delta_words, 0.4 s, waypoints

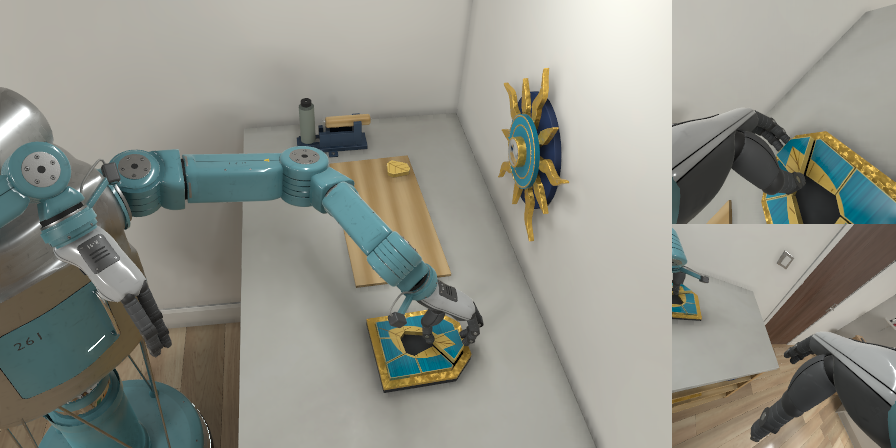R -278 647 490, 0 100 0, 71 0 -71, 96, tips 15 -12 123, 21 106 124, 4 106 125. L 183 923 644, 0 100 -2, -100 0 -2, 46, tips 15 -16 124, 24 -78 125, 6 -76 125. Camera 966, -1 70 71, 100 2 0

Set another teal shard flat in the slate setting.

R right 0 tipaway 0 L down 4 tipaway 1 cw 1 close 14t500495500i499504499m500502499
